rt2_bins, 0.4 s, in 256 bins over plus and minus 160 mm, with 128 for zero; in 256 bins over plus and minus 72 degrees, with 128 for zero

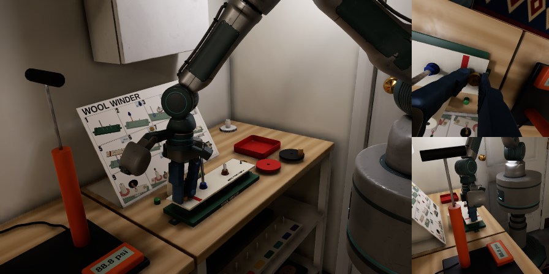R 456 403 62, 0 13 -99, -5 99 12, 23. Base. Camera -129 870 517, 66 -65 -37, -71 -70 -6

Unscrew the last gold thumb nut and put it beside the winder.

0 122 123 127 127 127 218 231 128 128 128
